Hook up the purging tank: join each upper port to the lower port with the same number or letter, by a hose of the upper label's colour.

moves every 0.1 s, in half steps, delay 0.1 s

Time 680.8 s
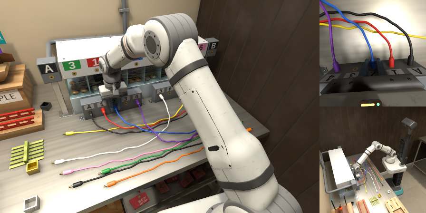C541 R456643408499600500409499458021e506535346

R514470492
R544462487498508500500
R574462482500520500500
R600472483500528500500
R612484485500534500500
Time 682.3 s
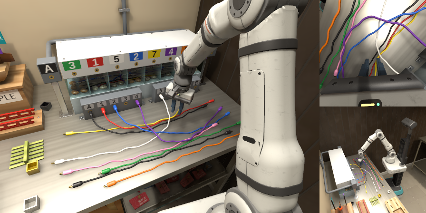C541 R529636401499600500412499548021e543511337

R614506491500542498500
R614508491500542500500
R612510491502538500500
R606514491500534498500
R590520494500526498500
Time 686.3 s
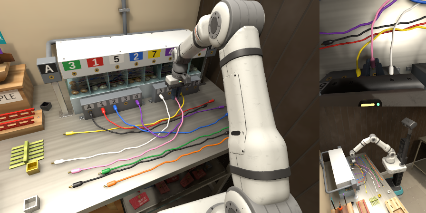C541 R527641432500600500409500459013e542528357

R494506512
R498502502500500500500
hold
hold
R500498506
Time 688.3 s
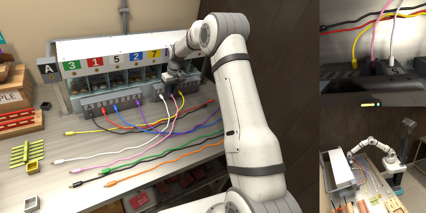C541 R523643441500600500410500457013e539536362

hold
R502498494500500500510
R502498494500500500508
hold
hold
R500498500
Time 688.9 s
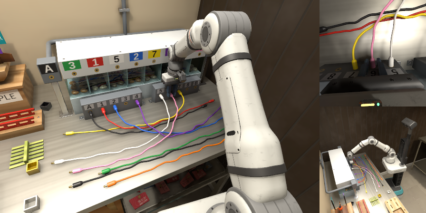C541 R523642440500600500410500457023e539535362

R500484496498500498500
R498468484496498498500
R483462454496490498500
R466464427498480500500
R450472407500470500500
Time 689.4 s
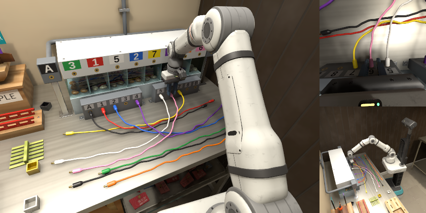C541 R522637435501600498411500454021e539530358

R441486397500462500500
R437498398500458500500
R437502400500454500500
R437504402500452500500
R437506402500452502500
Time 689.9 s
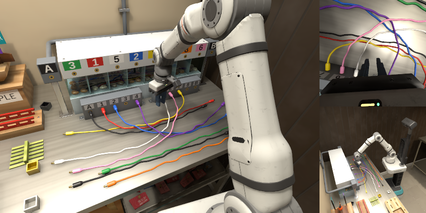C541 R508634411501600499429501429021e533517341

R438506404500452502500
R440506406500450502500
R440506406500450502500
R440506406498452502500
R438504406498452500500
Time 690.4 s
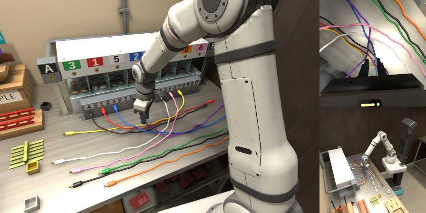C541 R490636382501600501474501404021e526510327

R438506404500452500500
R437506402500452502500
R437508402498456502500
R436512404498460502500
R438516406498464502500
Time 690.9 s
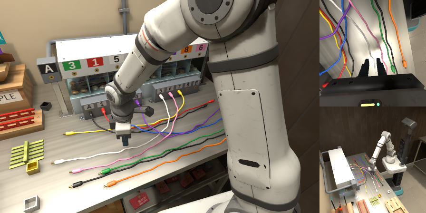C541 R473637355500600501518501402021e519508315

R448520417498472500500
R458524437498480500500
R473526463498488502500
R488524484500494502500
R498516496
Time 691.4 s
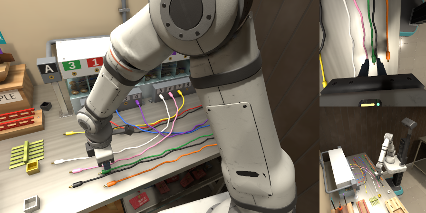C541 R460643336500600500541501409021e510510308

R500506498
hold
hold
R500508504
R498520504498500500500
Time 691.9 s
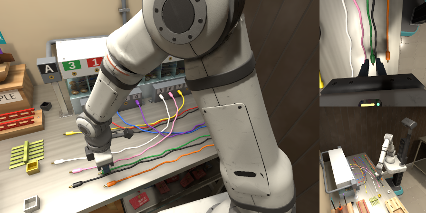C541 R460645335499600501542501409021e509510309

R498526502
R500526500
R500518500
R500510500500500500479
hold
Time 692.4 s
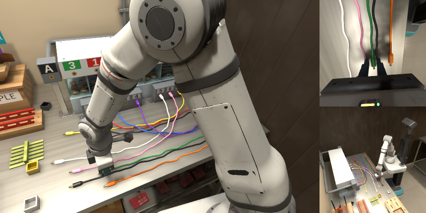C541 R460651335499600500542500409021e505514311

hold
hold
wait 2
R500498502
R500486504500502500500
R502470512502506500500
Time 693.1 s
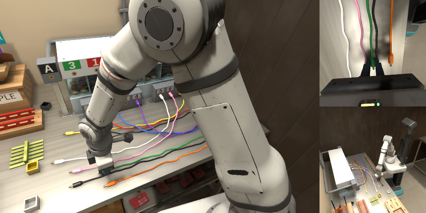C541 R460651335499600500542500409013e505514312

R509454530502518500500
R511446552500532500500
R516454572500546500500
R518466584500554500500
R520478588500556500500
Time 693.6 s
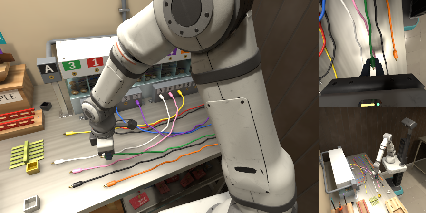C541 R461641344499600500525501403013e512510313

R520486588500558500500
R518494584500560500500
R518498582502560498500
R518498584502560498500
R518500584500560500500
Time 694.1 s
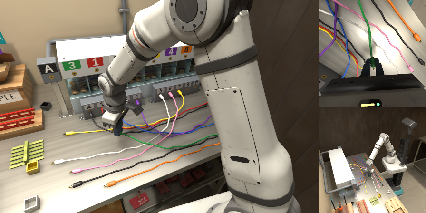C541 R467637370499600500465500406013e515512323

R516502586500560500500
R514504588502558500500
R512508590502554500500
R510510588502548500500
R506514580500538500500
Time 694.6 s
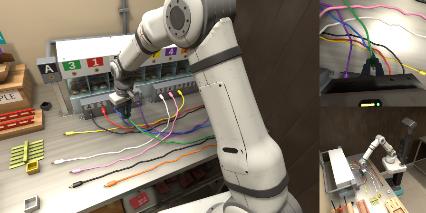C541 R471638394499600501421500439013e516520336

R500516566500528500500
R495516544502516500500
R493514526
R494508512
hold
